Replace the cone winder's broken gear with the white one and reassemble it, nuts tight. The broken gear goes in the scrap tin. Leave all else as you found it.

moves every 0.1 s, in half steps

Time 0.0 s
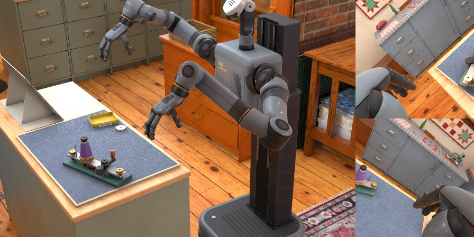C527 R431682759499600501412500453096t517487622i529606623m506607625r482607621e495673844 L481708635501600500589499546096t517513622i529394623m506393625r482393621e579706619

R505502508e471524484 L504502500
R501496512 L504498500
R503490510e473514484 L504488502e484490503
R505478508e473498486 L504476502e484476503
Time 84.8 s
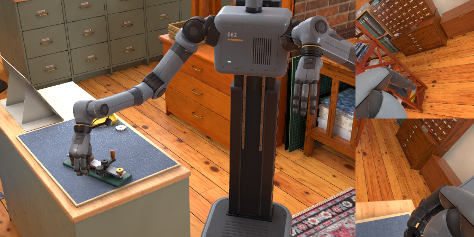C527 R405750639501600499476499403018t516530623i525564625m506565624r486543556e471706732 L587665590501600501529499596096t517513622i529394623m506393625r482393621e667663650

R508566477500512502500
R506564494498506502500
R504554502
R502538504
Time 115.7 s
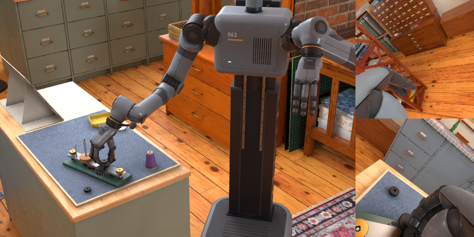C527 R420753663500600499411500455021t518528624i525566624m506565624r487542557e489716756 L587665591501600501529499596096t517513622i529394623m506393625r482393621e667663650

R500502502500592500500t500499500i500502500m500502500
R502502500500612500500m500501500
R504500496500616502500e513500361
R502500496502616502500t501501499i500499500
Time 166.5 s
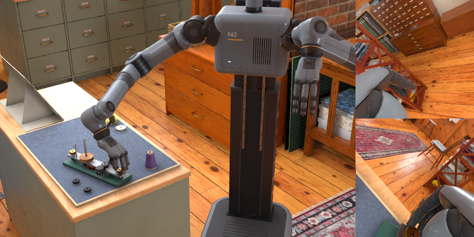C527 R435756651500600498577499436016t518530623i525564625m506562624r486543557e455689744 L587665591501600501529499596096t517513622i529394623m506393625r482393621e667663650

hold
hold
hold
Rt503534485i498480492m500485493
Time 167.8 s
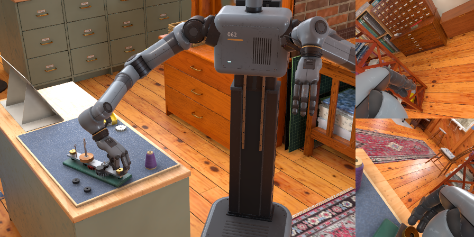C527 R435756651500600499580499441030t517523623i526570625m506570624r487542561e455689742 L587665591501600501529499596096t517513622i529394623m506393625r482393621e667663650

R502502504500508500500i500499500m500499500r500499505
R502502504500550500500t500501500i500499500
R502502506502592500500r500499504
R505500508500604500500r500499502e521516563
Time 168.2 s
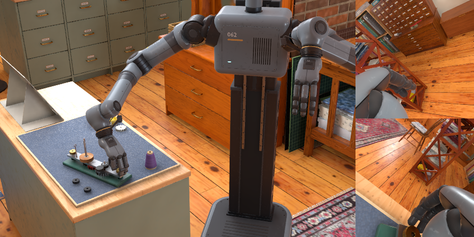C527 R435756651500600501546501411028t517524624i526569625m506569624r487541566e456689751 L587665591501600501529499596096t517513622i529394623m506393625r482393621e667663650

R504498504498600500500e530526548
R506500502498598500500
R504500498498598502500e561568507
R504500498498600502500
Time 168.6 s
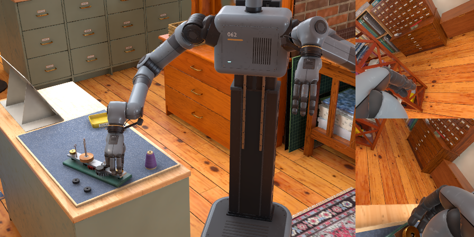C527 R435756651501600500474500403028t517524624i526569625m506569624r487540567e466697763 L587665591501600501529499596096t517513622i529394623m506393625r482393621e667663650

R504500500498608502500
R504500500500614502500
R504500500500618502500
R504502498500618502500
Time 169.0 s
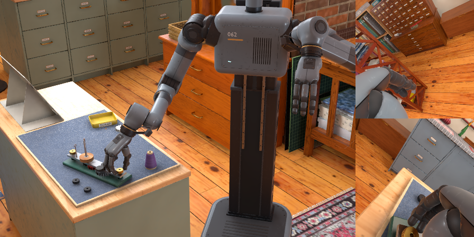C527 R435757652501600499410500456028t517524624i526569625m506569624r487540567e487715754 L587665591501600501529499596096t517513622i529394623m506393625r482393621e667663650

R504500498502616502500e552530369
R504500500502616502500
R502500500502616502500
R504500500502602500500
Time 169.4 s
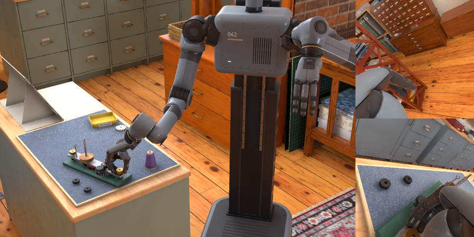C527 R435757651500600498409501541028t517524624i526569625m506569624r487540567e498719729 L587665591501600501529499596096t517513622i529394623m506393625r482393621e667663650

R506498500502558500500
hold
hold
hold
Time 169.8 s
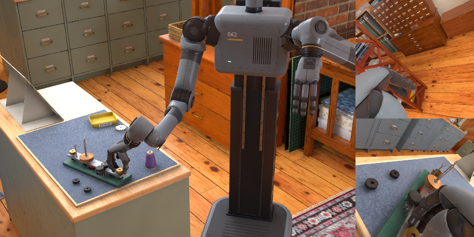C527 R435757651500600499416501555028t517524624i526569625m506569624r487540567e499718721 L587665591501600501529499596096t517513622i529394623m506393625r482393621e667663650

hold
Rt500504500i500496500m500497500
R502502502t500505500i500495500m500495500
Rt500502500i500498500m500498500
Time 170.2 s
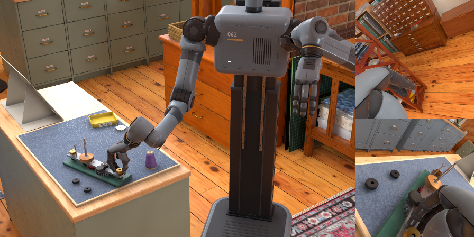C527 R435757651500600499416501555023t517527624i525566625m506566624r487540567e499718721 L587665590501600501529499596096t517513622i529394623m506393625r482393621e667663650

Rt500504499i500499499m500499499
Rt500508498i500497499m500497499r500500497
Rt501513497i500495499m500495498
R500500502500486502500r500500497e484496495
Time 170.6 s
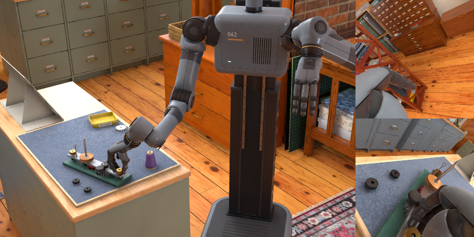C527 R435757651500600499416501555020t517529623i525565624m506565624r487540564e499718721 L587665591501600501529499596096t517513622i529394623m506393625r482393621e667663650

R500500504500442502500t501512497i500494499m500495498r500500497
R500502504500402500500m500494498r500500497
R500502504500386500500r500500497e457494596
R500502504498384500500r500500497
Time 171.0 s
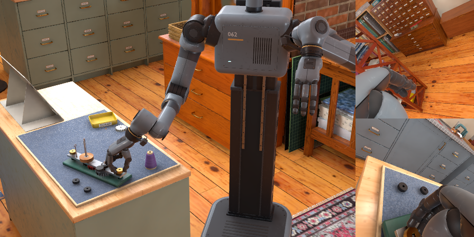C527 R435757651500600500401500485019t517529623i525564624m506565624r487540561e494719740 L588665591501600501529499596096t517513622i529394623m506393625r482393621e667663650

R498502504498384498500
R500502504498382500500r500501497e420454573
R500502504498382500500
R498502504498384498500
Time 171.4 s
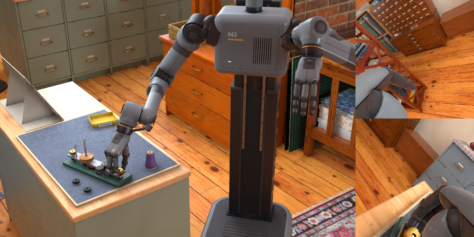C527 R436757651499600500440500420019t517529623i525564624m506564624r487541558e479709760 L587665591501600501529499596096t517513622i529394623m506393625r482393621e667663650

R498502504498392498500r500501499
R498502504498400498500e406414473
R498502504500404498500
R498502504500404500500e446460426
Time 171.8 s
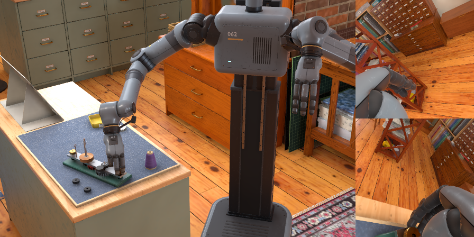C527 R436756651499600500523500403018t518529623i525564624m506564624r487542557e459690761 L587665591501600501529499596096t517513622i529394623m506393625r482393621e667663650

R498502504500400500500
R498502502500392498500
R500500502500408496500
R500500502498450496500
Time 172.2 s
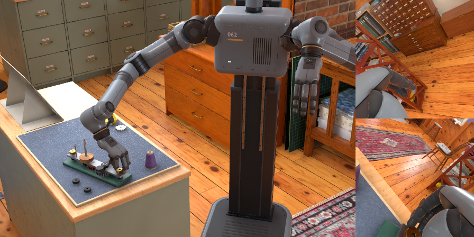C527 R435756651500600499579500439018t518529623i525565624m506564624r487542557e454687744 L587665591501600501529499596096t517513622i529394623m506393625r482393621e667664650

Rt500507498i500497499m500497499
R502500502500498500500t500501500i500499500m500499500
R502502502500522500500t500499500i500501500m500501500
R502502502502570502500t500498500i500502500m500502500
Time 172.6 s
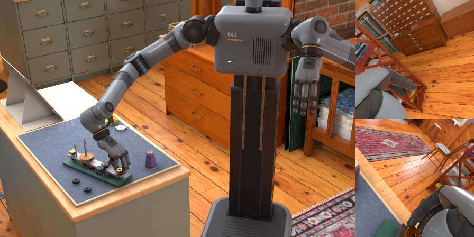C527 R435756651500600499577499436021t518528624i525565625m506565624r487542557e454687744 L587665591501600501529499596096t517513622i529394623m506393625r482393621e667663650

R502502502502600502500t500498500i500502500m500503500
R504500504498602500500i500502500e532532554
R504498504496600500500m500501500e549554540
R504500502498598500500r500499502
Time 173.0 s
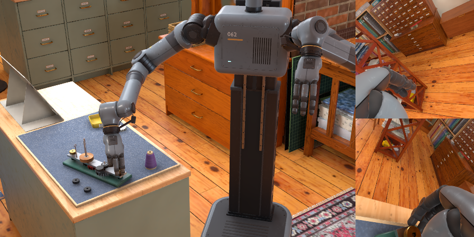C527 R435756651500600500504500400025t518526624i525568625m506567624r487542557e460692760 L587665591501600501529499596096t517513622i529394623m506393625r482393621e667663650

R502500498498598502500t499499500r500499504e570580496
R504500498498602502500
R504500500498610502500m500501500r500499505
R502500500500616502500r500499505
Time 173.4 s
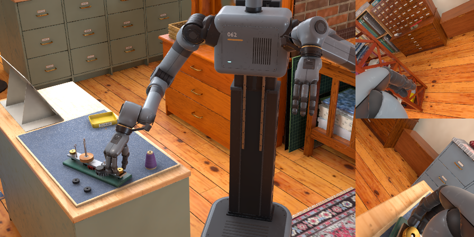C527 R435757651501600499431500427026t517525624i525568625m506568624r487541562e479709760 L587665591501600501529499596096t517513622i529394623m506393625r482393621e667663650

R502500500500616502500r500499505
R504500500502618502500
R502502500502618502500t500501500i500499500m500501501r500500502e545522364
R502502498502618502500t500505500i500496500m500496501
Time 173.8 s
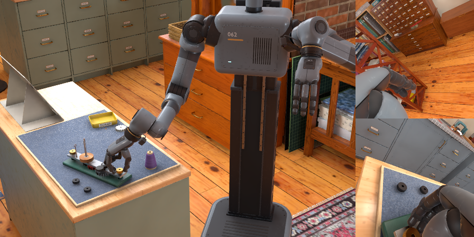C527 R435757651500600498400501508027t517525624i525568625m506569625r487540566e495719740 L587665591501600501529499596096t517513622i529394623m506393625r482393621e667663650

R502500500502616502500
R506500502502584502500t500502500i500499500m500500499
R504500502504538500500t501506498i500499499m500500498r500500499
Rt501509497i500496498m500496497r500500497
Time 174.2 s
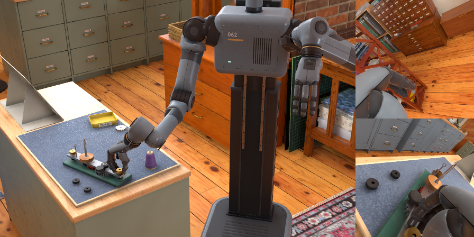C527 R435757651500600499416501555022t517528623i525566624m506567624r487540566e499718721 L587665590501600501529499596096t517513622i529394623m506393625r482393621e667663650

Rt501512496i500495498
R502498504500470502500t500507499i500498500m500498500r500500497
R502498504498422502500t500508499i500497500m500498500r500500497e473506564
R500498504498392500500t500508498i500496499m500497499
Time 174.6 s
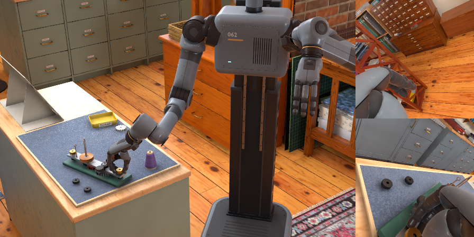C527 R435757651499600499405500530020t517529623i525565624m506566624r487540563e498719729 L588665590501600501529499596096t517513622i529394623m506393625r482393621e667663650

R500500506500384500500t501510497i500496499m500495499r500500497
R500500506500384500500t500511497i500496499r500500497e443478589
R500500506500384500500t500512497i500495499m500494499
R498500506498382498500r500501498
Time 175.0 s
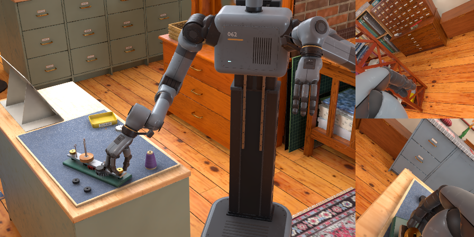C527 R436757651499600500423500437018t518530623i525564624m506565624r487540559e487715753 L587665591501600501529499596096t517513622i529394623m506393625r482393621e667663650

R498500506498382498500t499512497m500495498r500501498
R498500506498388498500i500496499
R496500504498398498500
R496500504498402498500r500501499
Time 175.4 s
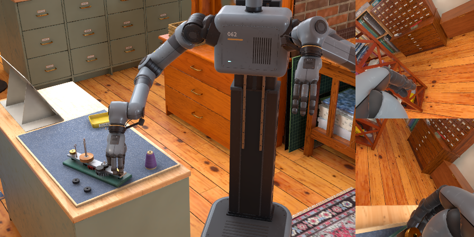C527 R436756651499600500494500400018t517529623i525563624m506565624r487541557e467698763 L587665591501600501529499596096t517513622i529394623m506393625r482393621e667663650

R494500504500404498500e429438439
R494500502500404500500
R496500502498398498500
R496500500498392498500
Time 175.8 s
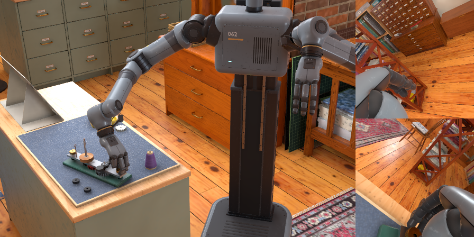C527 R436756651499600499564500423018t518530623i525564624m506566624r487542556e456688752 L588665591501600500529499596096t517513622i529394623m506393625r482393621e667663650

R496498498498422498500
R498498498500468498500t499510497i500496499r500501500
Rt499504499i500498500m500498500
R500498500500502500500t499500500i500500499m500501500r500499500
